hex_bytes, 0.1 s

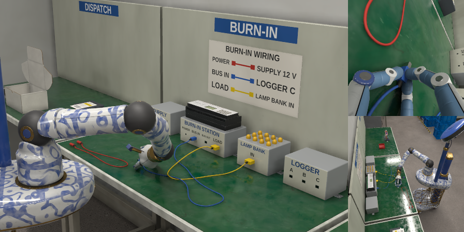R -127 756 1791, -36 49 79, 69 -43 59, 7, tips 0 -13 144, 7 4 145, -10 8 145. Base. Camera 1572, 0 30 95, 100 0 0

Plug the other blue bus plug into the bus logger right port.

80A8017F9800800800FFF800800800800800800800800800800800800
